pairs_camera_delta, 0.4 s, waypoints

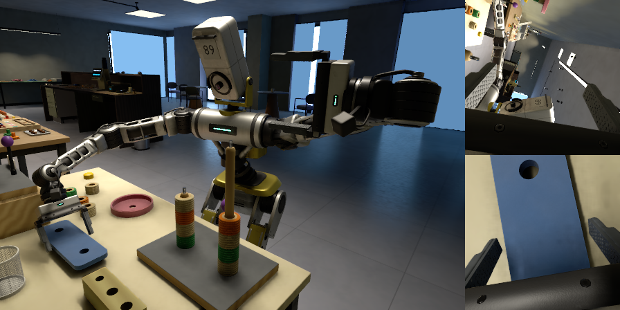R -492 254 864, 40 92 -8, -63 21 -75, 110. L 80 -112 511, -86 -18 48, -3 -92 -40, 110. Base. Camera 533, 2 -96 -28

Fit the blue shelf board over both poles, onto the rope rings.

R: position x=+0 y=-1 z=+0 rotation rx=+0.0 ry=+0.0 rz=+0.1 grip=-28 | L: position x=+0 y=+0 z=+0 | base forward=+0 left=+0 turn_left=+0.0
